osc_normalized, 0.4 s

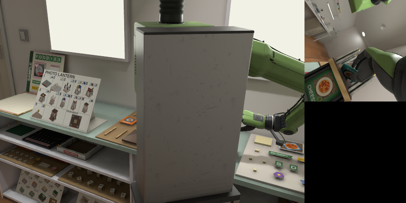R 296 -368 165, 66 48 -58, 4 75 66, 19, tips 15 30 125, 24 64 126, 6 64 125, -10 40 66. Base. Camera -669 231 685, 91 -23 -35, -24 -97 1

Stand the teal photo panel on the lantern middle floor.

[0.000, 0.000, 0.000, 0.000, 0.000, 0.000, 0.92, 0.001, 0.032, 0.000, 0.000, -0.042, 0.001, 0.000, -0.034, 0.000, 0.000, 0.000, 0.000, 0.000, 0.000, 0.000]
